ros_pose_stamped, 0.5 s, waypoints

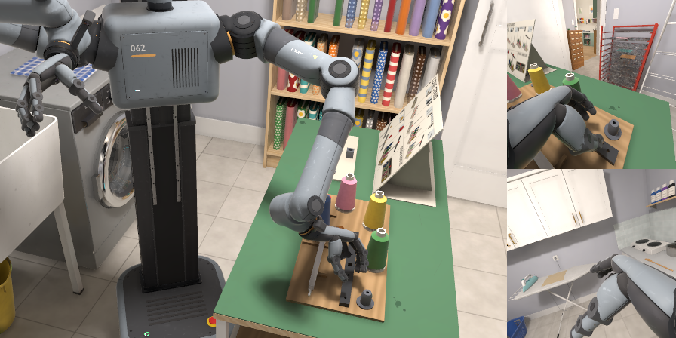R 493 -224 491, 75 37 -55, 52 -85 14, 96, tips 17 -13 122, 29 106 123, 6 107 125, -18 107 121. L 592 356 69, 53 21 -82, 35 -94 -1, 38, tips 17 -20 123, 26 -75 125, 6 -75 124, -13 -40 66. Base. Camera 1367 -146 916, -80 25 -54, 27 96 4
right_pose: {position: {x: 0.4930, y: -0.2238, z: 0.4914}, orientation: {x: -0.837, y: -0.269, z: -0.471, w: 0.070}}
right_gripper: {position: 0.0960}
right_thumb: {thumb_x: 0.0168, thumb_y: -0.0127, thumb_z: 0.1219}
right_index: {index_x: 0.0291, index_y: 0.1060, index_z: 0.1235}
right_middle: {middle_x: 0.0056, middle_y: 0.1070, middle_z: 0.1246}
right_ring: {ring_x: -0.0180, ring_y: 0.1068, ring_z: 0.1211}
left_pose: {position: {x: 0.5922, y: 0.3557, z: 0.0688}, orientation: {x: -0.939, y: -0.169, z: -0.295, w: 0.057}}
left_gripper: {position: 0.0384}
left_thumb: {thumb_x: 0.0170, thumb_y: -0.0197, thumb_z: 0.1232}
left_index: {index_x: 0.0261, index_y: -0.0746, index_z: 0.1246}
left_middle: {middle_x: 0.0056, middle_y: -0.0746, middle_z: 0.1244}
left_ring: {ring_x: -0.0131, ring_y: -0.0402, ring_z: 0.0663}
base: {forward: 0.0000, left: 0.0000, turn_left: 0.000}

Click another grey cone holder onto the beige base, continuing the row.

right_pose: {position: {x: 0.4937, y: -0.2237, z: 0.4911}, orientation: {x: -0.837, y: -0.269, z: -0.471, w: 0.070}}
left_pose: {position: {x: 0.6364, y: 0.3742, z: 0.0346}, orientation: {x: -0.939, y: -0.170, z: -0.295, w: 0.053}}
left_gripper: {position: 0.0175}
left_thumb: {thumb_x: 0.0170, thumb_y: -0.0309, thumb_z: 0.1232}
left_index: {index_x: 0.0250, index_y: -0.0622, index_z: 0.1246}
left_middle: {middle_x: 0.0056, middle_y: -0.0620, middle_z: 0.1244}
left_ring: {ring_x: -0.0133, ring_y: -0.0400, ring_z: 0.0656}
base: {forward: -0.0001, left: 0.0000, turn_left: 0.000}
